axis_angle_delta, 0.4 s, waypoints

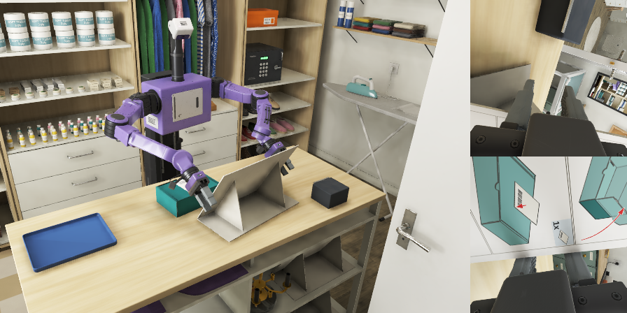R 737 -389 128, 82 -3 -57, 57 -2 82, 40. L 751 61 125, 81 -2 -58, 58 -2 81, 40. Base. Camera 1644 -1208 923, -62 65 -44, 71 71 4

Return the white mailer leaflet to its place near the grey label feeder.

right position: -0.1 0.5 7.5; rotation: 0.84 -0.45 0.29 0.4; gripper: 4.0
left position: -0.1 -0.3 7.5; rotation: 0.18 -0.40 -0.90 0.3
base: 0.0 0.0 0.0
